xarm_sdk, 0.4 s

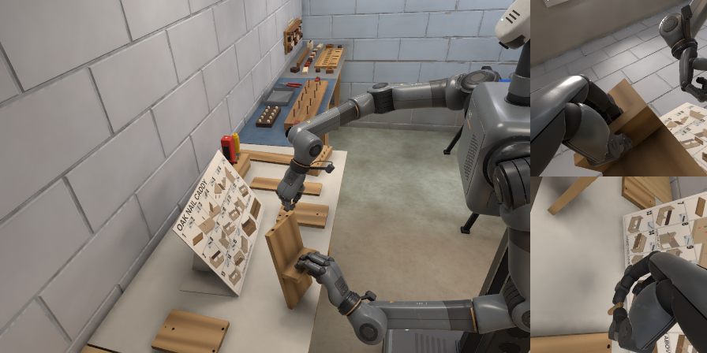R 601 16 136, 7 -28 -96, 47 85 -21, 0, tips 17 35 107, 25 54 109, 6 45 64, -13 42 57. L 501 259 143, 92 -34 -17, -12 15 -98, 9, tips 17 -32 123, 25 -59 125, 6 -57 124, -13 -56 121. Base. Camera 339 898 892, 31 -77 -57, -95 -31 -8
right.set_servo_cartesian([601.3, 15.6, 135.8, -167.4, 10.8, 153.5])
right.set_gripper_position(0)
right.move_thumb(16.8, 35.3, 107.1)
right.move_index(24.5, 53.8, 108.9)
right.move_middle(5.6, 45.0, 63.6)
right.move_ring(-13.5, 42.3, 56.7)
left.set_servo_cartesian([501.4, 259.0, 143.3, -99.9, 5.6, -111.3])
left.set_gripper_position(79)
left.move_thumb(16.9, -32.4, 123.2)
left.move_index(24.5, -58.5, 124.8)
left.move_middle(5.6, -57.2, 124.1)
left.move_ring(-13.3, -55.7, 121.4)
base.move(0.0, 0.0, 0.0)

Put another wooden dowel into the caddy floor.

right.set_servo_cartesian([594.5, 84.7, 200.2, -171.6, 1.2, 151.5])
right.set_gripper_position(1)
right.move_thumb(18.0, 38.7, 105.4)
right.move_index(24.6, 50.2, 107.2)
right.move_middle(5.6, 45.0, 63.5)
right.move_ring(-13.3, 41.5, 57.1)
left.set_servo_cartesian([501.2, 258.3, 142.3, -100.1, 5.7, -111.4])
left.set_gripper_position(0)
left.move_thumb(24.5, -80.4, 94.2)
left.move_index(21.5, -28.1, 108.3)
left.move_middle(5.6, -40.6, 114.4)
left.move_ring(-13.4, -49.9, 119.2)
